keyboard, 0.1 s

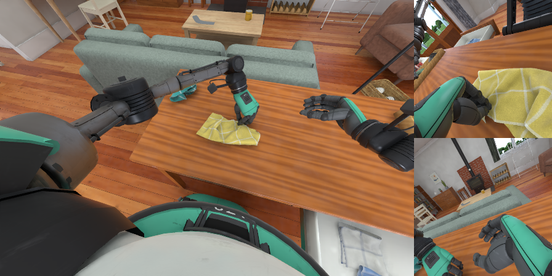R 306 344 297, -76 43 48, 54 0 84, 32, tips 15 23 124, 21 70 125, 4 70 125, -13 71 121, -28 73 109. L 127 482 340, 1 100 -2, -60 2 80, 0, tips 15 -44 123, 24 -45 124, 3 -49 125, -13 -47 122, -28 -49 109. Base. Head 15 54. Camera 1277, -3 87 49, 100 3 0

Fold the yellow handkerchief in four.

-
